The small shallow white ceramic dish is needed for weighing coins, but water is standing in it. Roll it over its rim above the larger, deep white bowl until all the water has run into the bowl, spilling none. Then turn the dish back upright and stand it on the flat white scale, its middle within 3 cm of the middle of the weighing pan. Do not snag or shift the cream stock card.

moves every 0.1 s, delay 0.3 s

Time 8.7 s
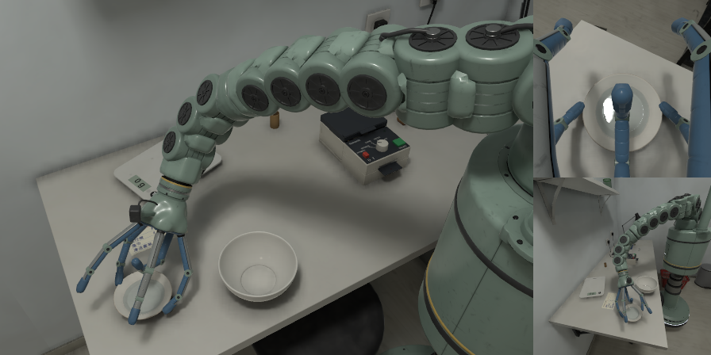C544 R441691377464572440479556580120t500400691i595469692m535548693r523468616l443481693e503598409

R500497500
R500493500
R501488500
R503481502
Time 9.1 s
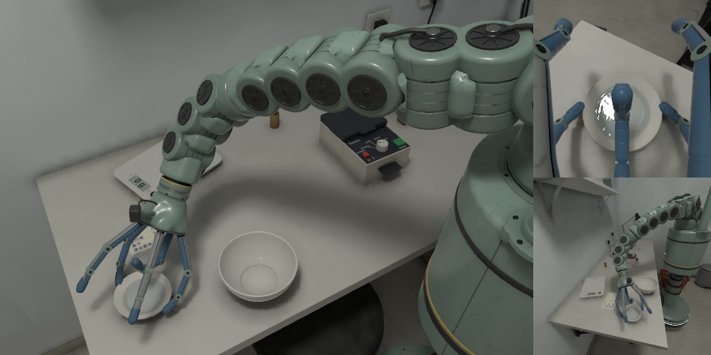C544 R441691377464572440479556580120t500400691i595469692m535548693r523468616l443481693e503598409

R505474504500499500500
R510469506500498500500
R516470508500497499500
R521470513500496500500
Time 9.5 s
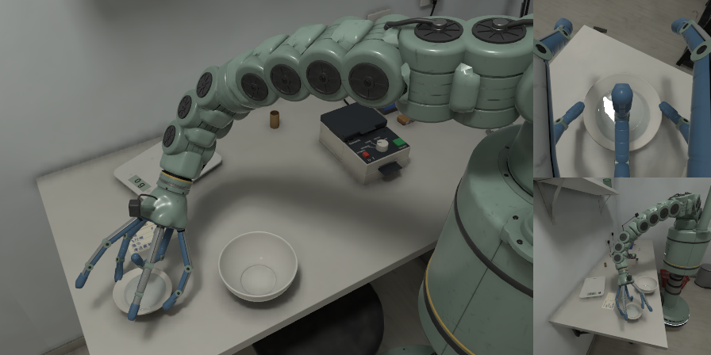C544 R441687377464572440480556580120t500400691i595469692m535548693r523468616l443481693e503592410

R528475516500496500500
R534481518500496499500
R537487519499496499500
R539494520499496499500
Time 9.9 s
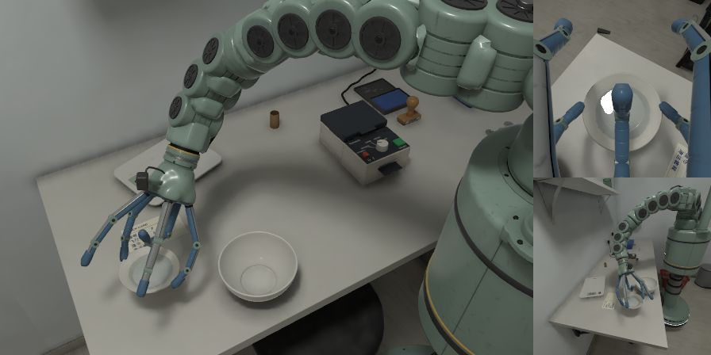C544 R448674380466572440477556580120t500400691i595469692m535548693r523468616l443481693e507578415

R541498520500496499500
R542499520500496499500
R543500520500496499500
R542501519500496499500
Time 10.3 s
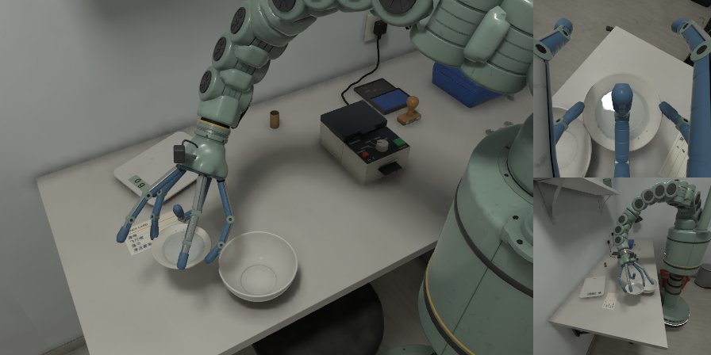C544 R463668388469572438473556578120t500400691i595469692m535548693r523468616l443481693e517569425

R540500519500497499500
R538501516500497499500
R535501514500496499500
R529501512500496499500
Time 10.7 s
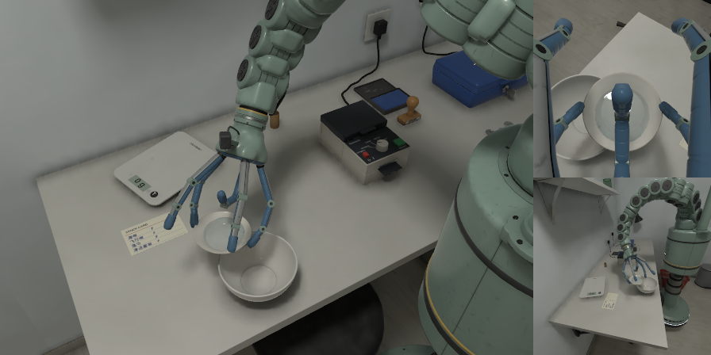C544 R481668395472572436469556577120t500400691i595469692m535548693r523468616l443481693e529566435

R523500509500496499500
R516500506
R511500504500498499500
R506500502
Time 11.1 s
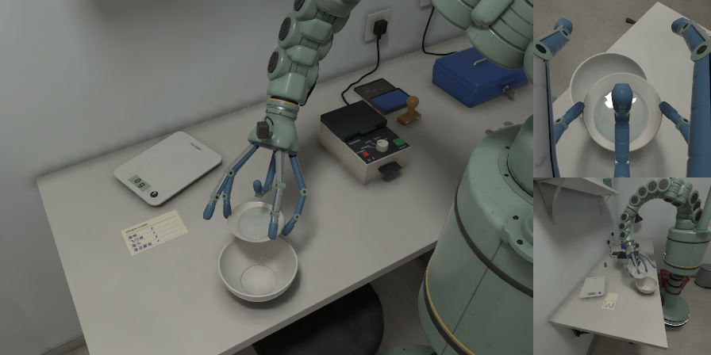C544 R496668401475572435466556575120t500400691i595469692m535548693r523468616l443481693e539565443

R503499501
R501499500500499500500
hold
hold
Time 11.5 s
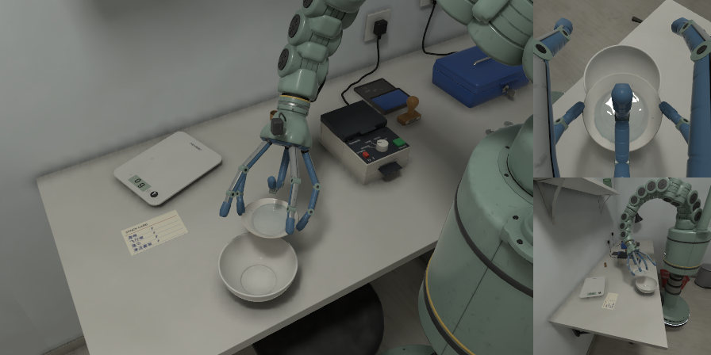C544 R502668403477572434464556574120t500400691i595469692m535548693r523468616l443481693e542564445

hold
hold
hold
R500500500
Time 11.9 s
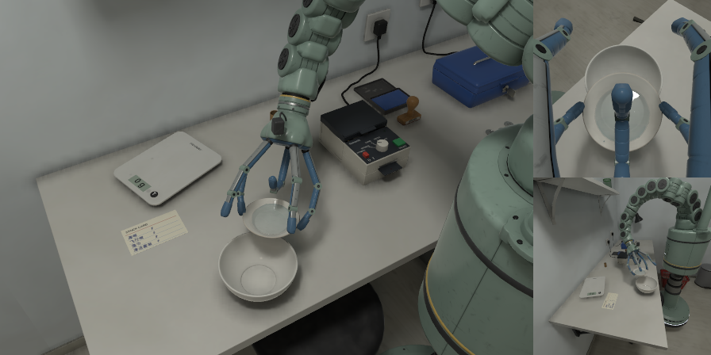C544 R502668403478572434463556574120t500400691i595469692m535548693r523468616l443481693e541564445

hold
hold
hold
hold
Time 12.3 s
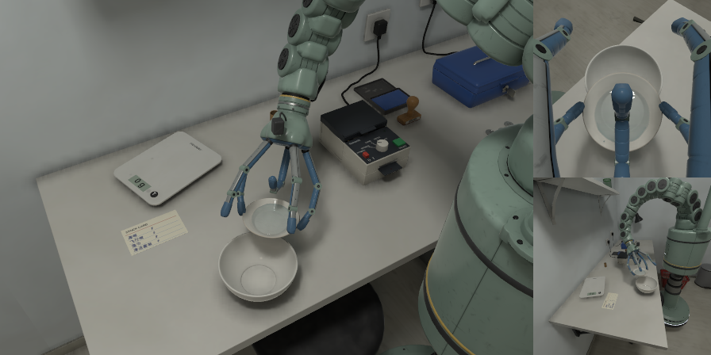C544 R502668403478572434463556574120t500400691i595469692m535548693r523468616l443481693e541564445

hold
hold
hold
hold
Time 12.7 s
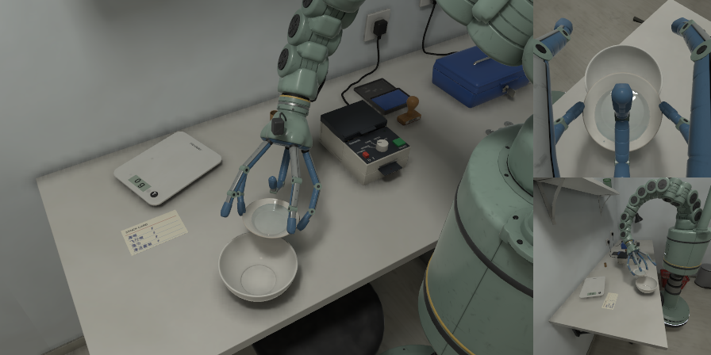C544 R502668403478572434463556574120t500400691i595469692m535548693r523468616l443481693e541565445

hold
R500499499501500500500
R500499495503500499500
R501499492505501498500
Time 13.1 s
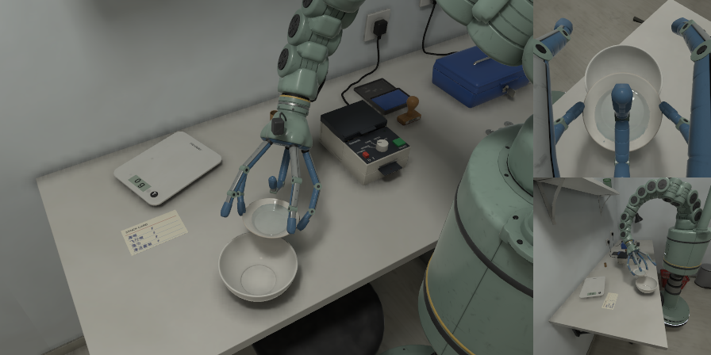C544 R502668403478572434463556574120t500400691i595469692m535548693r523468616l443481693e541565445

R502499488505501498500
R504499485504502499500
R505499479502503499500
R504499477502504500500
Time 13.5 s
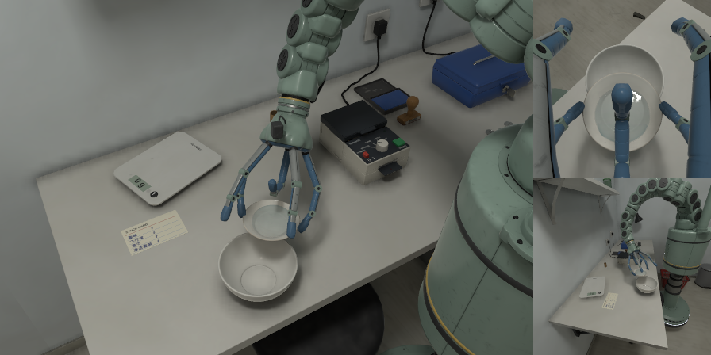C544 R502668401478575437464554576120t500400691i595469692m535548693r523468616l443481693e541562444

R505499473501505500500
R505499471500507499500
R504498471499507499500
R503498472499507500500
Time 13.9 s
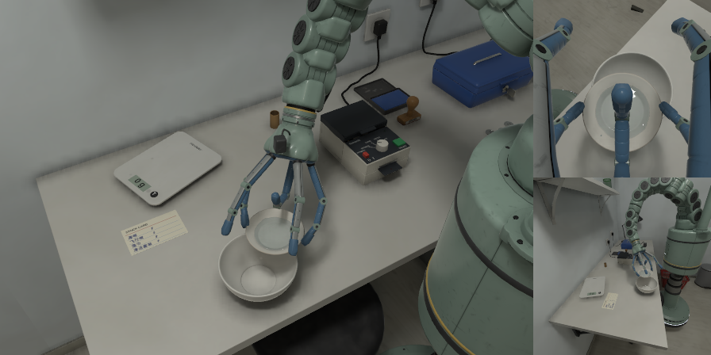C544 R503668393476578442468550580120t500400691i595469692m535548693r523468616l443481693e543559440

R501498477498508499500
R500497479496508498500
R498497486495507497500
R497496490493507495500
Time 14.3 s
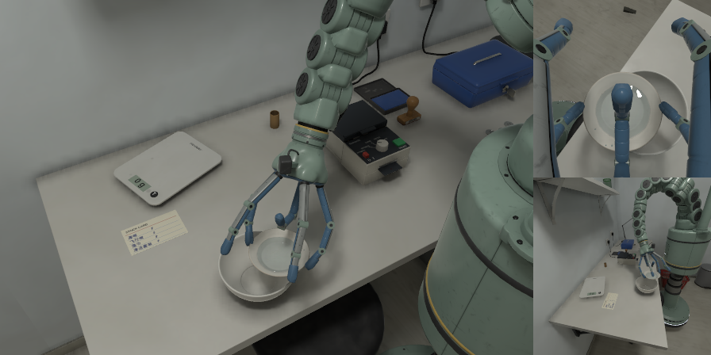C544 R505668381471578444477551583120t500400691i595469692m535548693r523468616l443481693e547559437

R496496495491508495500
R495495498491508495500
R495495501490508495500
R494495503490508495500
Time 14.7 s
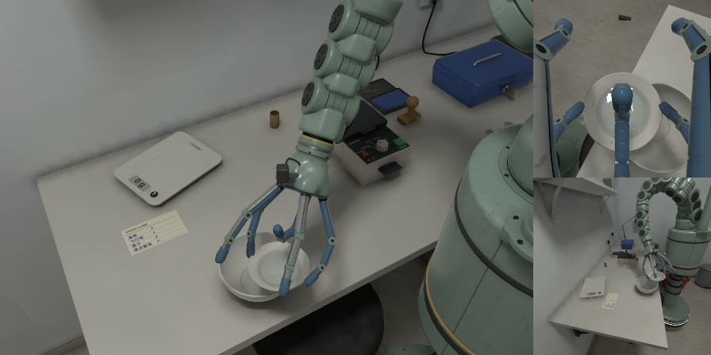C544 R504666374468575442489557581120t500400691i595469692m535548693r523468616l443481693e548561436

R495495504489507495500e503509507
R496496503489507495500e504510508
R496497503489508496500
R495497505489508496500
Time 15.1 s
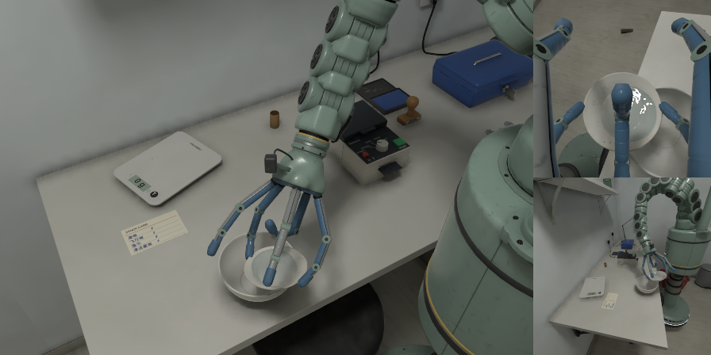C544 R501664374467569436503569572120t500400691i595469692m535548693r523468616l443481693e548563438

R496496505488508496500
R496496504487508497500
R496497506487508497500
R496497506487508497500
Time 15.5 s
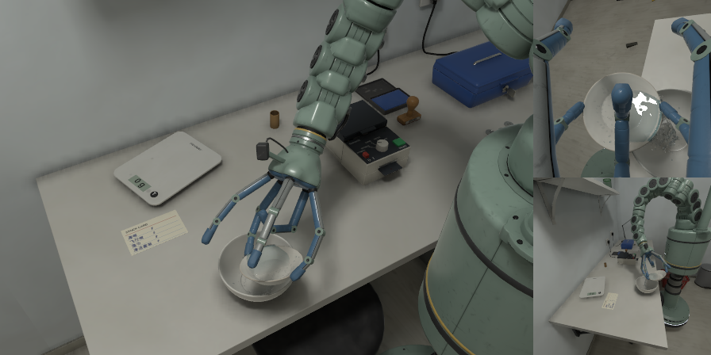C544 R499662375463560429516579559120t500400691i595469692m535548693r523468616l443481693e549568441

R496497506486508497500
R497497506485507497500
R498499508485507498500
R498499507486507499500
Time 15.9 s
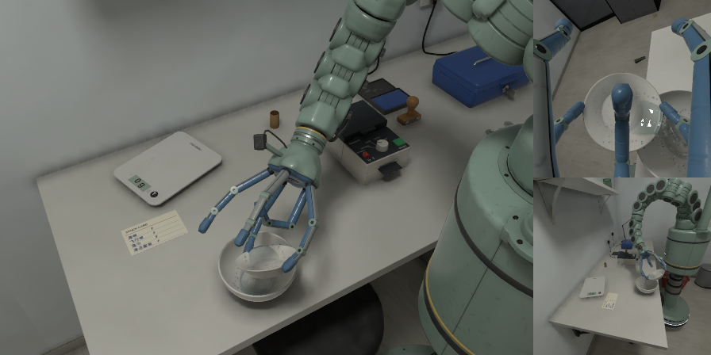C544 R497660377457548423526588540120t500400691i595469692m535548693r523468616l443482693e551574444

R499500509486506499500
R498500507486505499500e496523505
R498500505488504499500e495521506
R500499505491502500500
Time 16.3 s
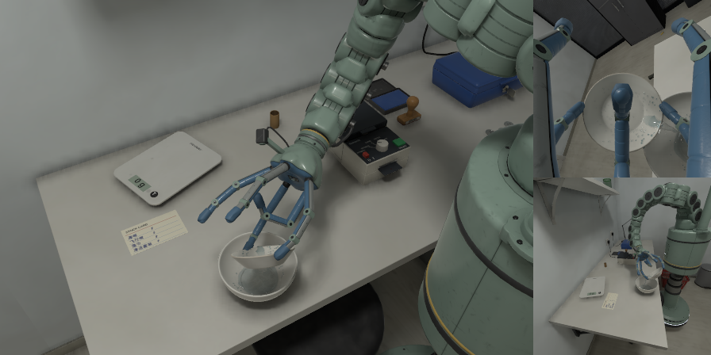C544 R496658380450532419532593517120t500400691i595469692m535548693r523468616l443482693e552583446

R500500503495501500500
R500500500497501500500
R500500500
hold
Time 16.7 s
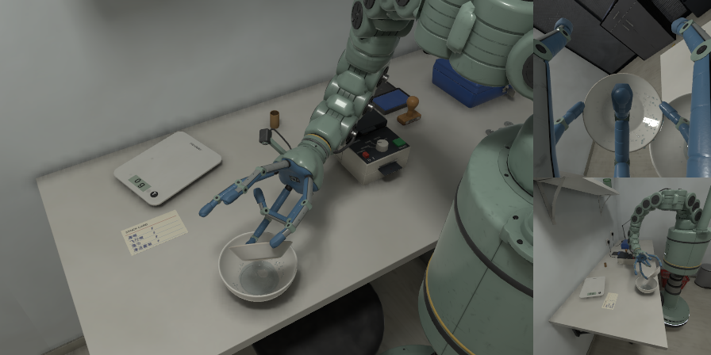C544 R495657382446519418533594501120t500400691i595469692m535548693r523468616l443482693e550592448

hold
hold
hold
hold
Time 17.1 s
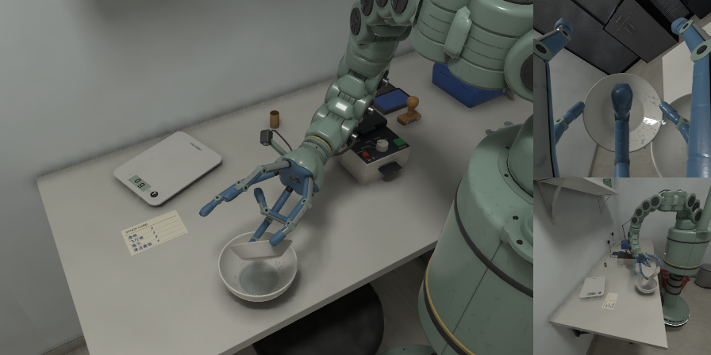C544 R495657382445516418533594497120t500400691i595469692m535548693r523468616l443482693e550593447

hold
hold
hold
hold
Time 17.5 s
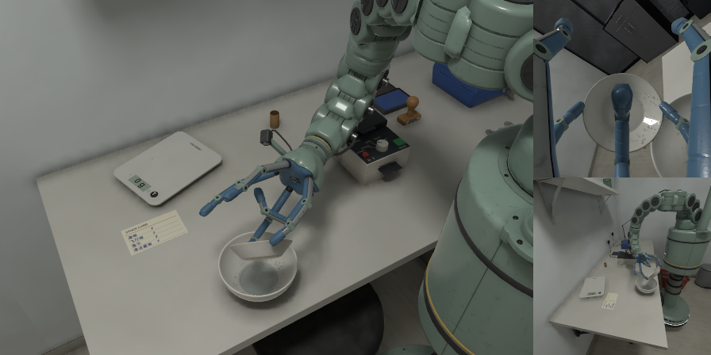C544 R495657382445516418533594497120t500400691i595469692m535548693r523468616l443482693e550593447

hold
hold
hold
hold
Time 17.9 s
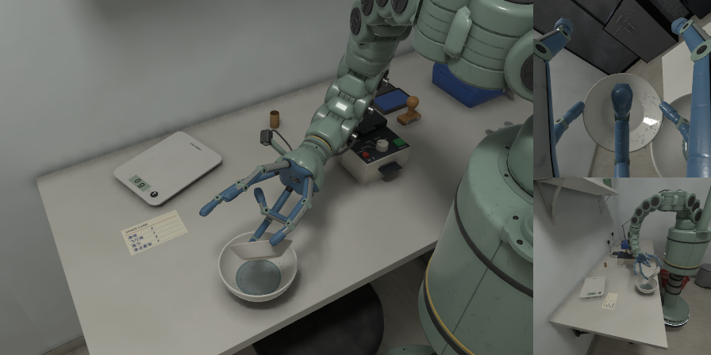C544 R495657382445516418533594497120t500400691i595469692m535548693r523468616l443482693e550593447

R500499500502501500500
R501498499504501500500
R501496498506502500500
R500496499509503500500
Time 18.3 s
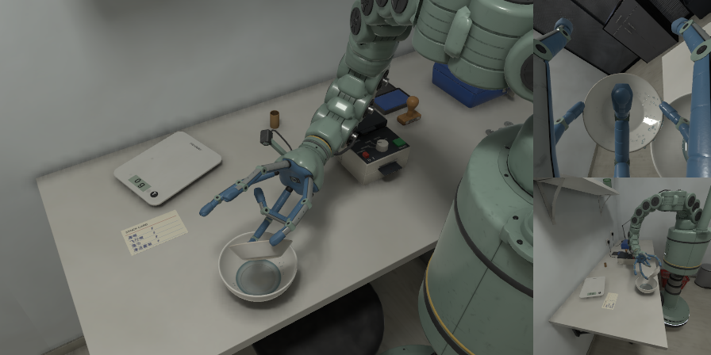C544 R495657382445516418533594497120t500400691i595469692m535548693r523468616l443482693e550593447

R499495501512504501500
R497495503513504501500e518478504
R493497508513505501500e515480503
R489500514512506500500
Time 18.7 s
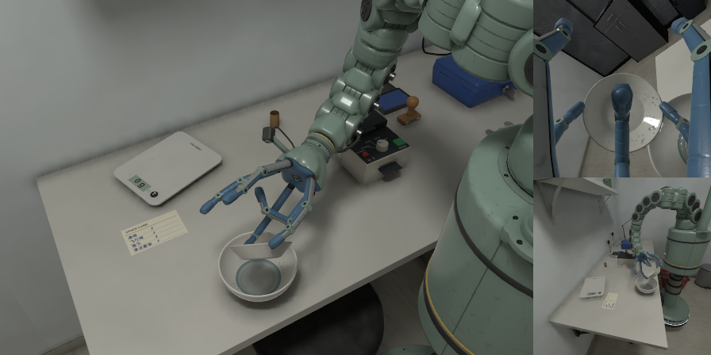C544 R495656382443524422533594504120t500400691i595469692m535548693r523468616l443482693e555588448

R485501518512506500500
R480504525513506499500e495484498
R476506530513505499500e488486496
R473507534513505499500e486487494
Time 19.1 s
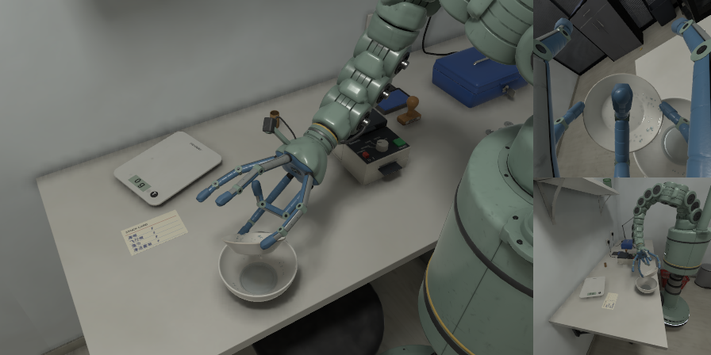C544 R492656385437535431533593518120t500400691i595469692m535548693r523468616l443482693e562580449

R472507536513506499500e485489493
R472508537513507499500e483491493
R472509539513507499500
R472510540513506498500
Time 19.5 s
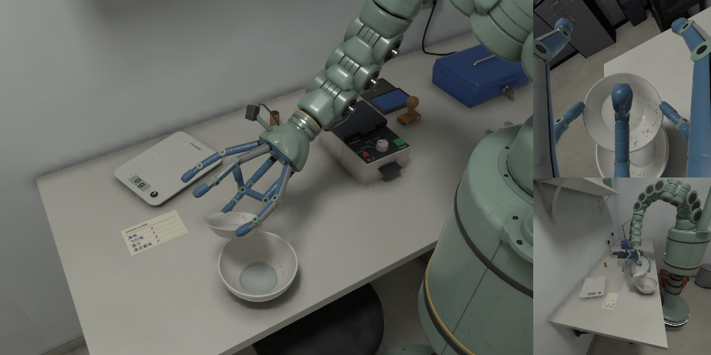C544 R481659399433549445536587534120t500400691i595469692m535548693r523468616l443482693e558573447

R472511540513506497500
R472512541514506497500
R473513542514506497500
R474514544514506497500
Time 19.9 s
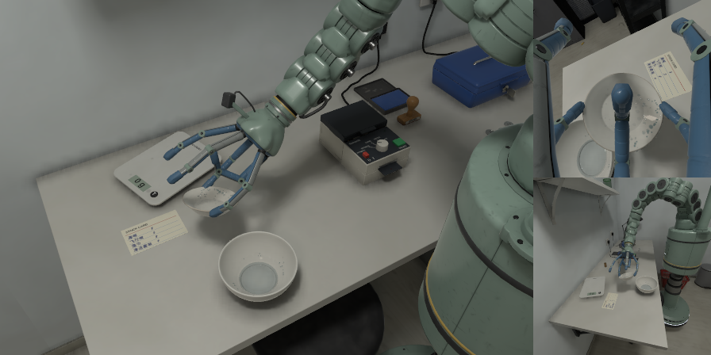C544 R470664417430560461541579546120t500400691i595469692m535548693r523468616l443482693e549570444

R475515543513506497500
R475514545512506497500
R476515545511506497500
R478515545508506498500
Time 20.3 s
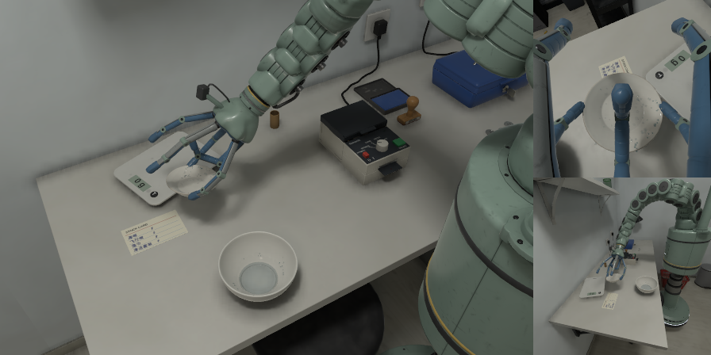C544 R458670436431569478548566557120t500400691i595469692m535548693r523468616l443482693e536571440

R481515543505506499500
R484514538503506501500
R488514531502506501500
R491512524501505501500
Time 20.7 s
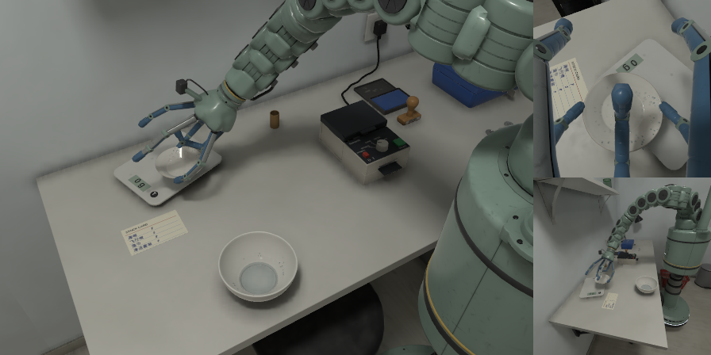C544 R448677456434575493556555562120t500400691i595469692m535548693r523468616l443482693e525578438

R494511518501504501500
R496510510
R499508505500502500500
R499506502
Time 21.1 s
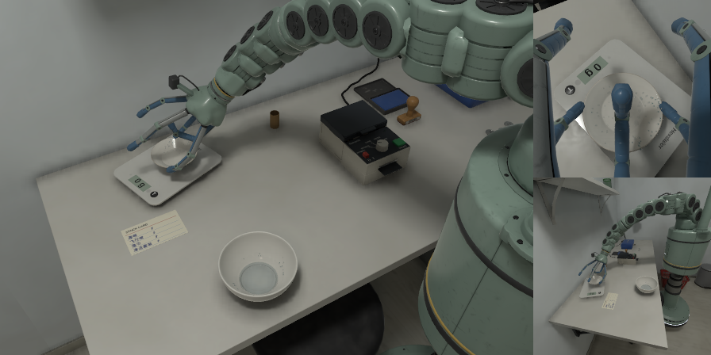C544 R442682470433575499560554559120t500400691i595469692m535548693r523468616l443482693e522590441

R499504500
R500503500
R500502500
R500501500
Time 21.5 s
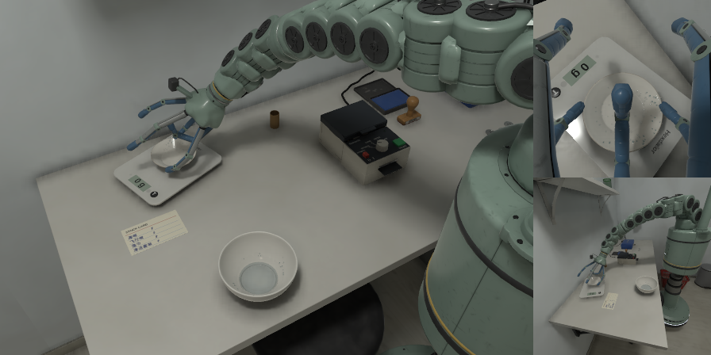C544 R441686473433575501561554557120t500400691i595469692m535548693r523468616l443482693e522595442

hold
hold
hold
R500502500
